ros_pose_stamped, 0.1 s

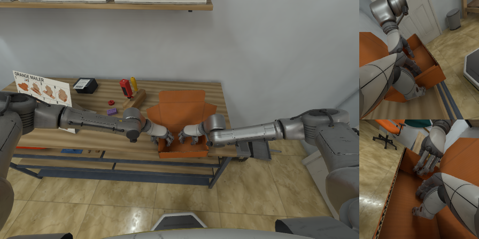R 533 -71 820, 2 5 -100, 36 93 5, 34, tips 15 26 134, 25 76 135, 6 76 135, -12 76 131. L 519 72 840, 0 -1 -100, -2 100 -1, 38, tips 15 -29 133, 25 -79 135, 7 -86 135, -11 -79 131. Base. Head -3 50. Camera 128 -4 1505, 64 -3 -77, -5 -100 0
right_pose: {position: {x: 0.5331, y: -0.0707, z: 0.8202}, orientation: {x: 0.184, y: 0.983, z: 0.025, w: 0.007}}
right_gripper: {position: 0.0337}
right_thumb: {thumb_x: 0.0145, thumb_y: 0.0261, thumb_z: 0.1342}
right_index: {index_x: 0.0247, index_y: 0.0759, index_z: 0.1350}
right_middle: {middle_x: 0.0064, middle_y: 0.0761, middle_z: 0.1352}
right_ring: {ring_x: -0.0118, ring_y: 0.0765, ring_z: 0.1314}
left_pose: {position: {x: 0.5194, y: 0.0720, z: 0.8403}, orientation: {x: -0.009, y: 1.000, z: -0.004, w: 0.001}}
left_gripper: {position: 0.0378}
left_thumb: {thumb_x: 0.0150, thumb_y: -0.0286, thumb_z: 0.1333}
left_index: {index_x: 0.0250, index_y: -0.0791, index_z: 0.1351}
left_middle: {middle_x: 0.0067, middle_y: -0.0860, middle_z: 0.1353}
left_ring: {ring_x: -0.0111, ring_y: -0.0794, ring_z: 0.1312}
base: {forward: 0.0000, left: 0.0000, turn_left: 0.000}
head: {pan: -0.051, tilt: 0.871}

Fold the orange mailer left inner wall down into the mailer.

right_pose: {position: {x: 0.5335, y: -0.0724, z: 0.8062}, orientation: {x: 0.184, y: 0.982, z: 0.034, w: 0.008}}
right_gripper: {position: 0.0373}
right_thumb: {thumb_x: 0.0135, thumb_y: 0.0222, thumb_z: 0.1346}
right_middle: {middle_x: 0.0065, middle_y: 0.0765, middle_z: 0.1357}
left_pose: {position: {x: 0.5267, y: 0.0708, z: 0.8244}, orientation: {x: 0.013, y: 1.000, z: 0.000, w: 0.000}}
left_gripper: {position: 0.0223}
left_thumb: {thumb_x: 0.0148, thumb_y: -0.0313, thumb_z: 0.1326}
left_index: {index_x: 0.0244, index_y: -0.0761, index_z: 0.1347}
left_middle: {middle_x: 0.0068, middle_y: -0.0840, middle_z: 0.1353}
left_ring: {ring_x: -0.0111, ring_y: -0.0786, ring_z: 0.1312}
head: {pan: -0.053, tilt: 0.871}
